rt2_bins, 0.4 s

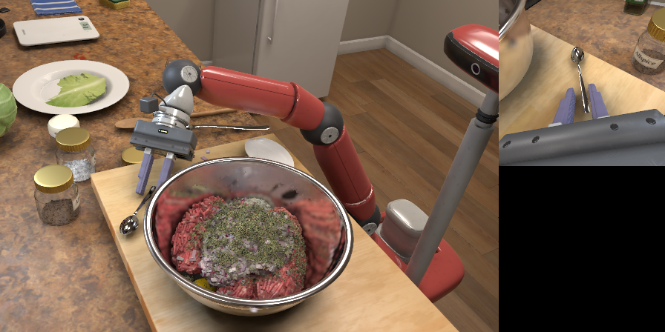R 672 44 957, 51 60 -62, 76 -65 0, 24. Camera 882 704 1555, -42 -67 -61, -88 47 10

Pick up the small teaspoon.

0 128 128 128 128 128 128 255
